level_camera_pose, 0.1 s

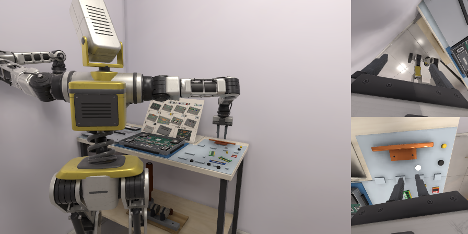R 283 353 1169, 0 100 0, 95 0 -32, 30. L -614 133 1109, 0 100 0, 99 0 15, 110. Base. Camera 427, 1 20 98, 100 -3 0
R571588542500600500595500468030 L346533527500600500599500515110 B500500500

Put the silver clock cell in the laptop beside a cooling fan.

R577591541500600500595500469030
